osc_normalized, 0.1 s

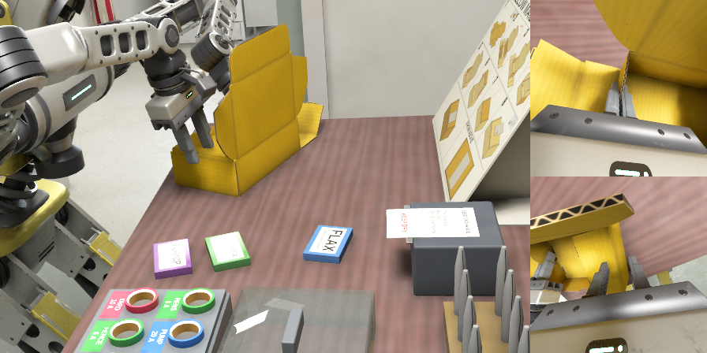R 351 -68 903, 15 18 -97, -26 -94 -22, 35. L 434 135 841, 63 -19 -75, -29 -96 0, 2. Base. Camera 793 -1134 1377, -27 86 -42, 96 25 -9

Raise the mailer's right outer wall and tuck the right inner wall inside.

[0.014, 0.024, -0.012, -0.054, -0.080, -0.007, 0.35, 0.000, 0.000, 0.000, 0.000, 0.000, 0.000, 1.00, 0.000, 0.000, 0.000]
